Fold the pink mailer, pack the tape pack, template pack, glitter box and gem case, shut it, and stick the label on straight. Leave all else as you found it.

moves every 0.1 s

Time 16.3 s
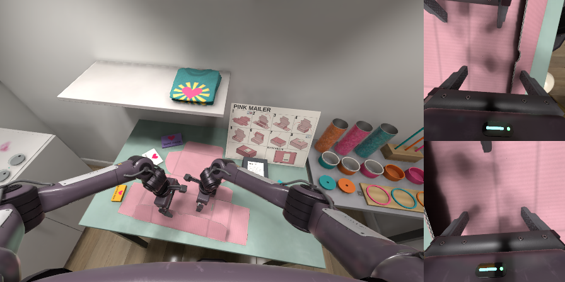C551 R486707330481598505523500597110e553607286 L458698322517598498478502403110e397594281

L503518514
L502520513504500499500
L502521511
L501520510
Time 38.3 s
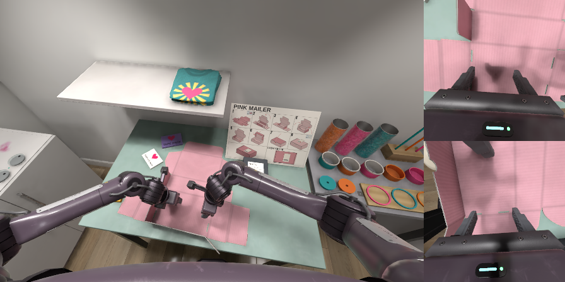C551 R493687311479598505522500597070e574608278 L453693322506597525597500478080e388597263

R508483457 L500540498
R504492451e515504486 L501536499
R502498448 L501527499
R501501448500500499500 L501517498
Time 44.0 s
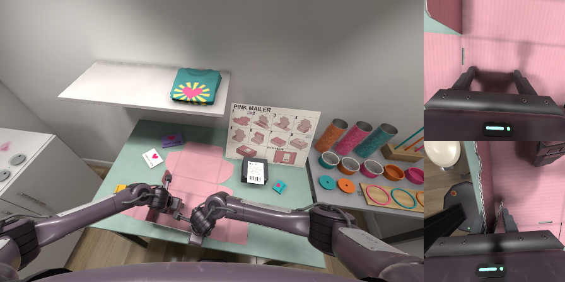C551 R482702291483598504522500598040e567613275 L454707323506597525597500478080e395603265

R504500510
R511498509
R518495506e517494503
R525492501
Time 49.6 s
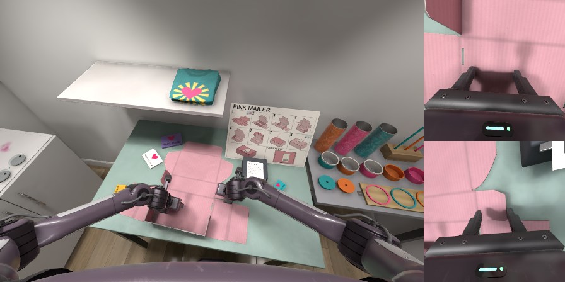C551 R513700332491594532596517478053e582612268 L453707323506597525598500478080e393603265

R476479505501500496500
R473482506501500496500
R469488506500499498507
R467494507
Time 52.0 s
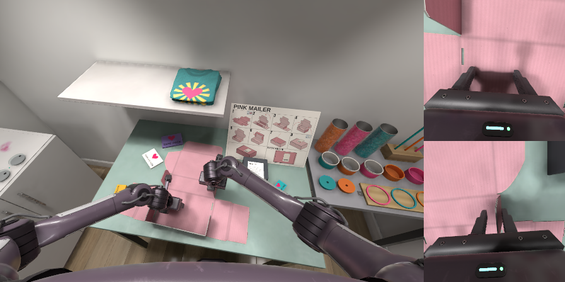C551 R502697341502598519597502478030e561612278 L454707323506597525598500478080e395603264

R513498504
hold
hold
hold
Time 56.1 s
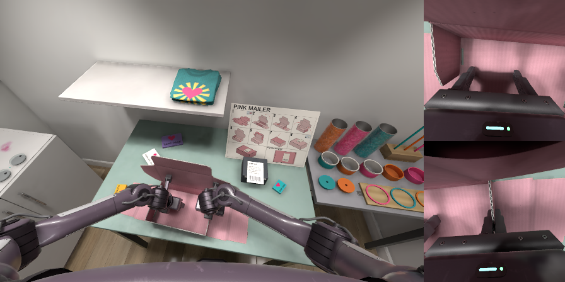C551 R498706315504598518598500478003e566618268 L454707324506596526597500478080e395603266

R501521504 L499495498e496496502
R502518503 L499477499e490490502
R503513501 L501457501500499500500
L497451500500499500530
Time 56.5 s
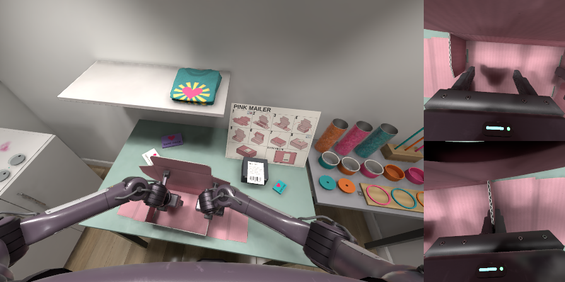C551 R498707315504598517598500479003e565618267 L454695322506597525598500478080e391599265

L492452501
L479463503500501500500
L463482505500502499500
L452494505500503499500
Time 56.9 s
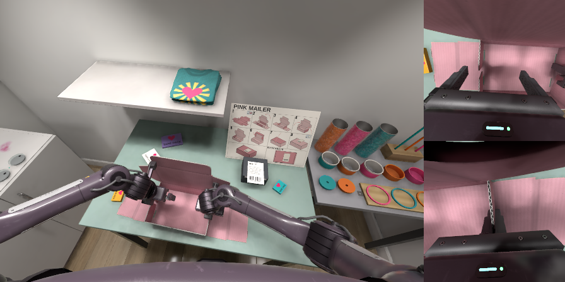C551 R497707315504598517598500479003e565618267 L442682323507596525597499476110e382591261

L450498505500504499500
L450499506500504498500
L450499506500503498500
L454504505498503500500
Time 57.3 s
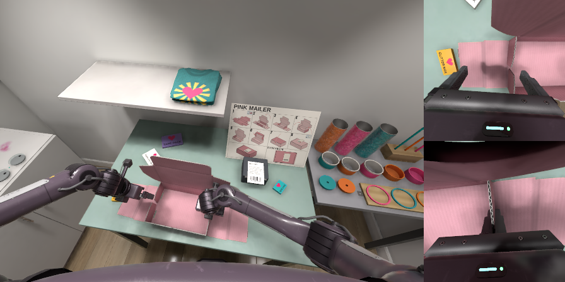C551 R498707315504598517598500479003e566618268 L420681325511596525596497471110e375579255

L460514504494503501500e499495504
L471525504490502502500
L486534503487501504500
L497535500486501505500
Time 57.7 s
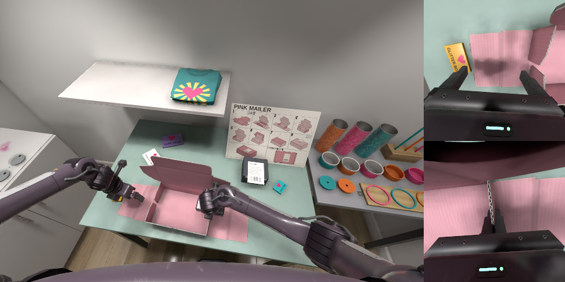C551 R498708315504598517598500479003e566618267 L409694326508599509595495469110e378584261

L501530500487501505500
L501520500491500504500
L501509500
hold
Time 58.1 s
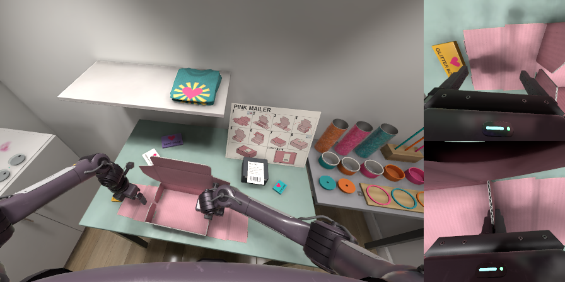C551 R498708314504598517598500479003e566618267 L409701326504600498595496469110e386591269

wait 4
L501500501
hold
L501500501
hold
hold
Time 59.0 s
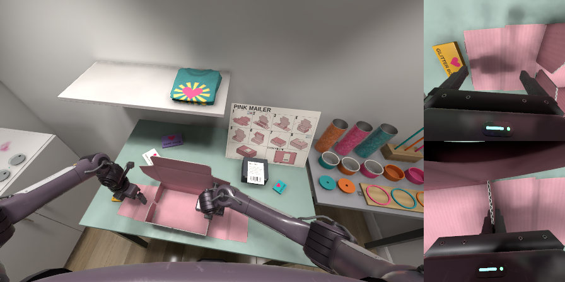C551 R498708315504598517598500479003e566618267 L409701326503600498595496469110e387591269

L503505500500496500500
L505510500500492500500
L504513501500492500500
L502512502500494500500
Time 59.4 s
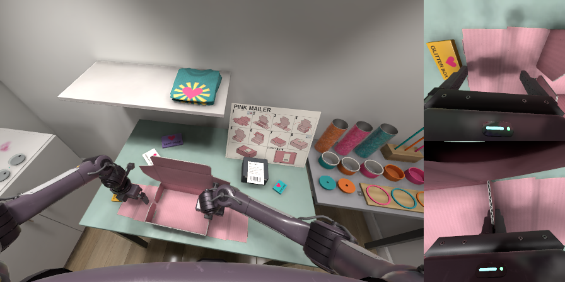C551 R498708315504598517598500479003e566618267 L410704327504600499597496477110e388593269

L498507501
L493503501500501500500
L491501501500503500500
L491500501
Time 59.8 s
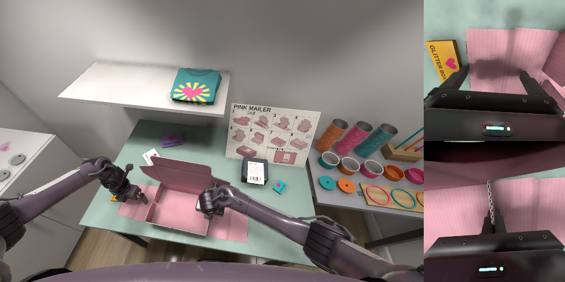C551 R498708315504598517598500479003e566618267 L408706327504600499597496478110e389594270

L492500501500502500500
L492501501500502500500
hold
L499500501
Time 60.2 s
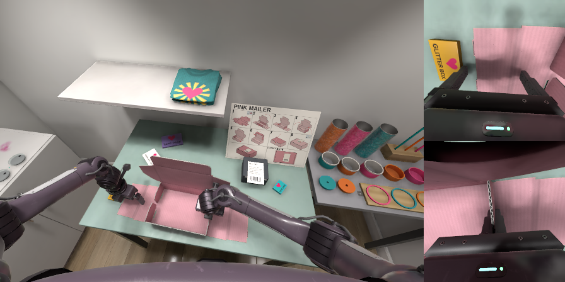C551 R498708315504598517598500479003e566618267 L404707327504600499597496475110e389593270

hold
hold
R503513500500500501505 L502501499500502500500
L504503498500503500500
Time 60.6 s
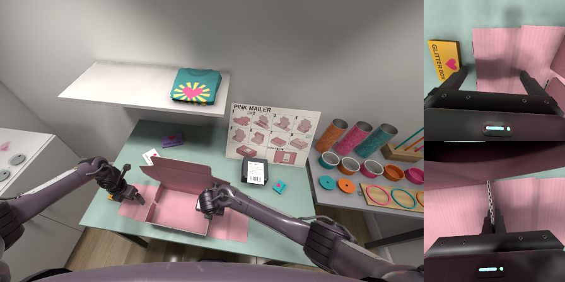C551 R498708315504598517598500479003e566618267 L405707327504600499596496474110e389594270

L505505497500504501500
L506504498500504501500
L508502498
L511502498
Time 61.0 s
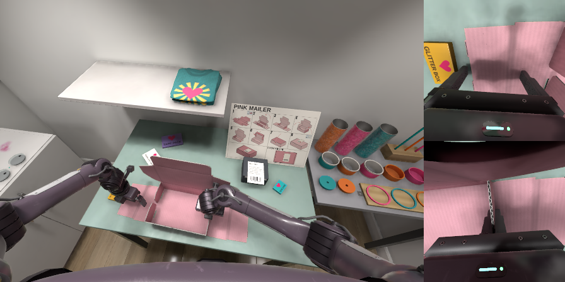C551 R498708315504598517598500479003e566618267 L407708326502600499595497470110e389594270

L512501497
L512501497
L510501498
hold
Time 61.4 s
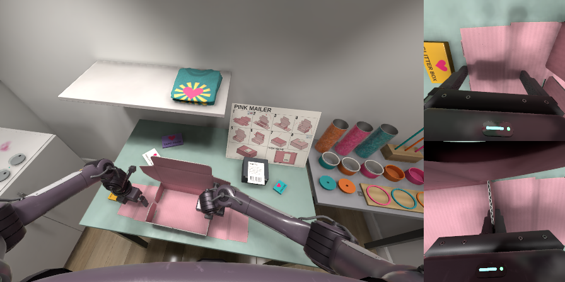C551 R499708315504598517598500479003e566618267 L409708326502600499596498470110e390594269

hold
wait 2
L510500498506500495500
L510498498513500493500
L510497498514500494500
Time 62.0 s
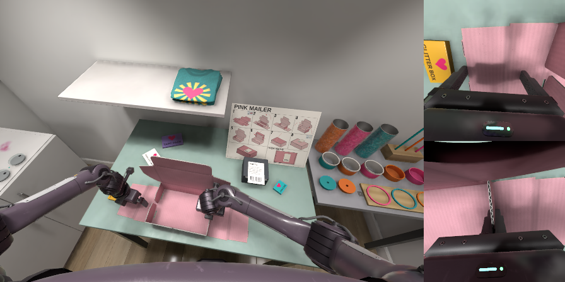C551 R498708314504598517598500479003e567618267 L409708325505599509596498471110e386593264

L510497499511500495500
L510498500509499495500
L510498501507498494500
L511495502503495490500
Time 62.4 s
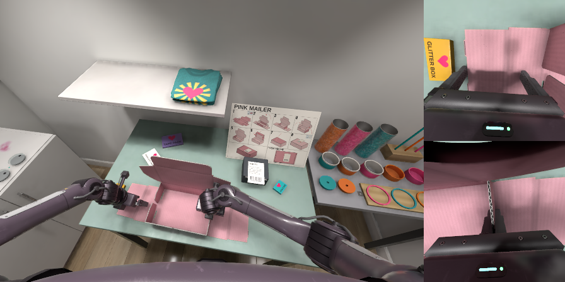C551 R499708315504598517598500479003e567618267 L409707326509597524597498474110e381590257

L511491503499492487500
L512486502496495489500
L513482499495501494500
L516481498495503498500
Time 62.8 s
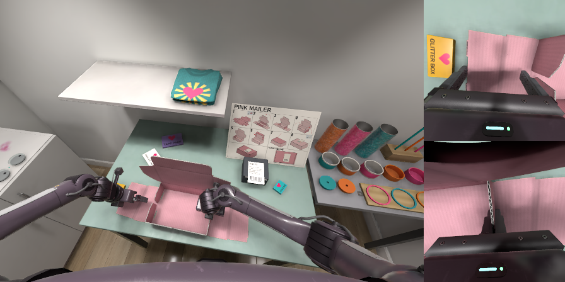C551 R499708315504598517598500479003e567618267 L411701327518596521597486482110e380588256

L518482498496502501500e498493506
L521483497496502502500
L523484496496502501500
L525487496
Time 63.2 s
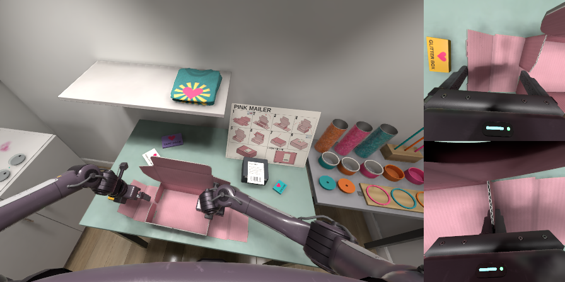C551 R498708315504598517598500479003e566618267 L416693326513598516598490481110e379585259

L524492496498501499500
L521504496497501502500
L519516497496501504500
L515524498495501504500
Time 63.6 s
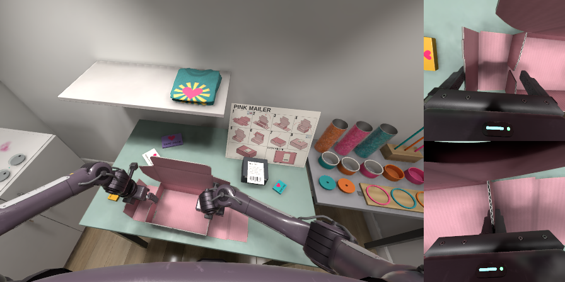C551 R498708315504598517598500479003e566618267 L425694324510599512598493480110e382589261

L511526499495501503500
L507524498497500502500
L505519499
L507512498
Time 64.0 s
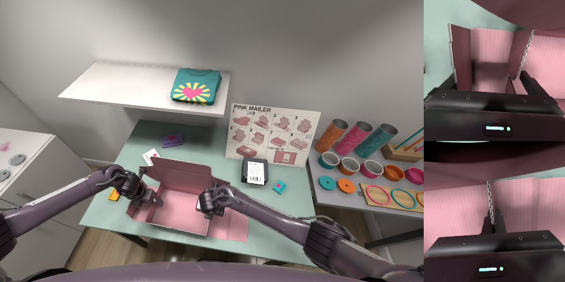C551 R498708315504598517598500479003e566618267 L427704324506600508598496481110e388595265

L509505498499501499500
L510502498
hold
hold
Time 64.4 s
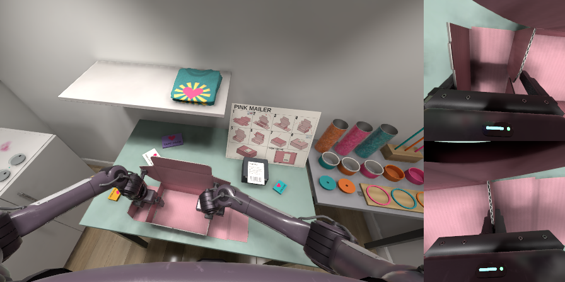C551 R498708315504598517598500479003e566618267 L428705324504600508598498480110e389596266

hold
hold
hold
hold
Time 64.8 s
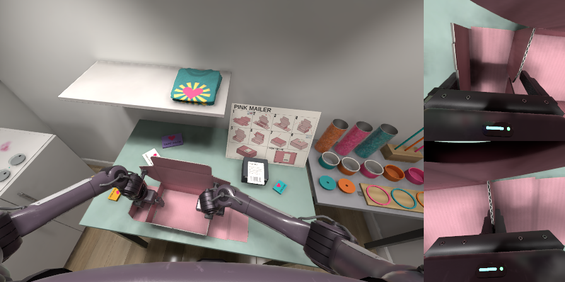C551 R498708315504598517598500479003e566618267 L428705324504600508598498480110e389596266

hold
hold
hold
hold
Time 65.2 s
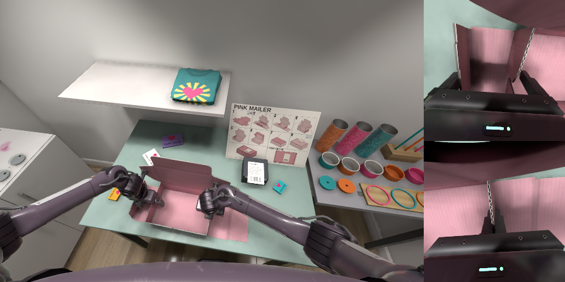C551 R498708315504598517598500479003e566618267 L428705324504600508598498480110e389596266

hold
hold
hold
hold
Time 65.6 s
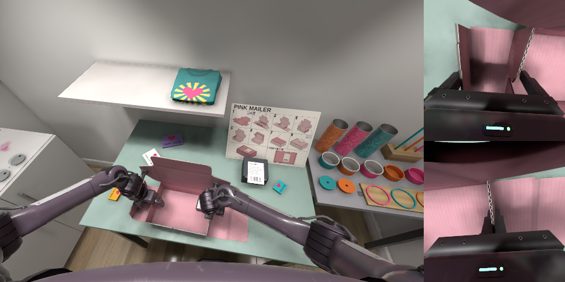C551 R498708315504598517598500479003e566618267 L428705323504600508598498480110e389596266

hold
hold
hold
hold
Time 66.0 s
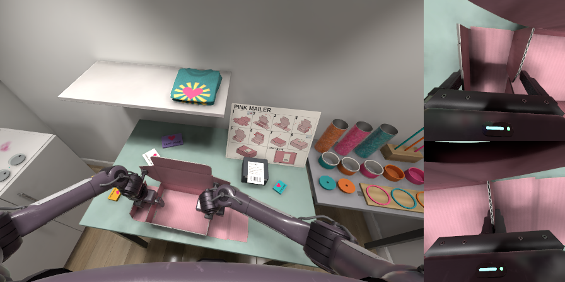C551 R498708315504598517598500479003e566618267 L428705323504600508598498480110e389596266

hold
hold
L507496498
L508489497
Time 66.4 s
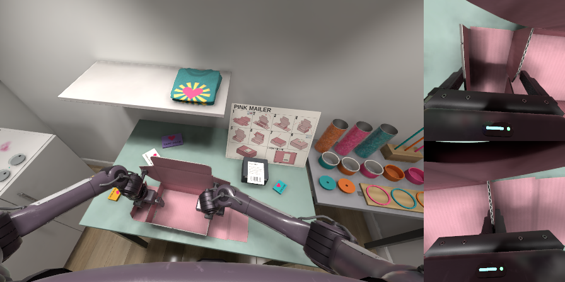C551 R498708315504598517598500479003e566618267 L428704323504600507598497480110e389596265

L510483496
L513480496
L517478496
L521478496
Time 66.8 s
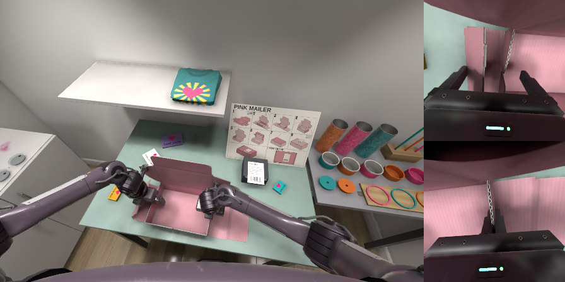C551 R498708315504599517598500479003e566618267 L432696322505600507598497480110e386593265

L525481496
L527484495e502499505
L528488495
L527491495
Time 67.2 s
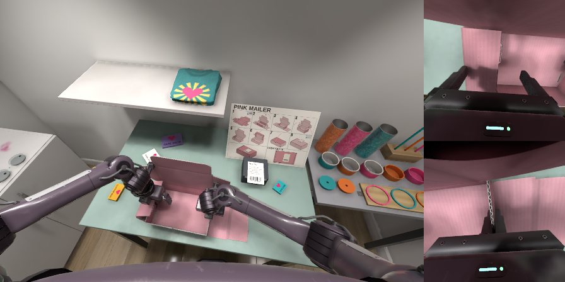C551 R498708315503599517598500479003e565618268 L441688321504600507598497480110e387593267

L526494495500499497500
L523496496501499498500
L519500496502500498500
L516503496502500498500
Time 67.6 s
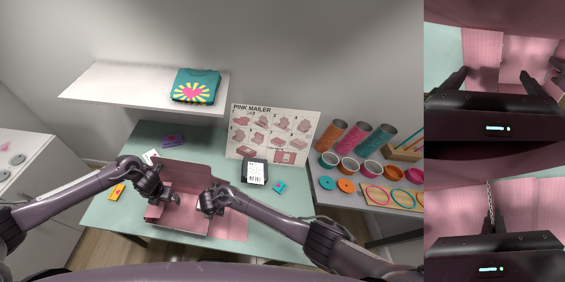C551 R498708315503599517598500479003e565618267 L450685319506599509598496481110e389596268

L510503498501500498500
hold
hold
R502510499500500500490
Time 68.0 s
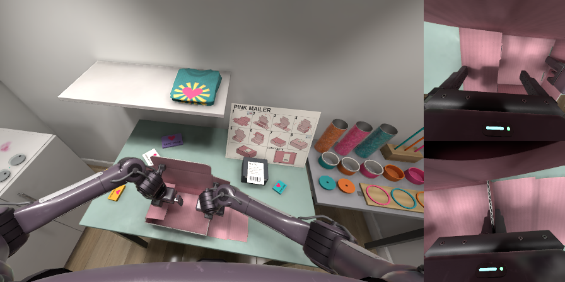C551 R498708315503599517598500479003e565618267 L452686318506599510598496480110e390597268

R502507499
R502504499 L502502499
R502501499500500501521
hold
